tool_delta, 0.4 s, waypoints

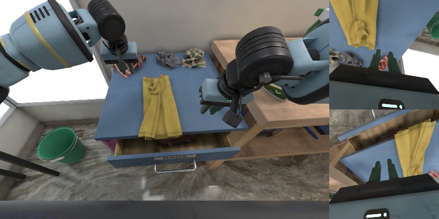R 136 315 247, -11 97 23, -99 -11 1, 20. L -149 309 443, -2 94 34, -100 1 -8, 22. Base. Head 0 52. Camera 570, 0 79 62, 100 0 0

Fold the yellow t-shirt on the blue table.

R498500502500500500500 L498499502500500500500 B563513420
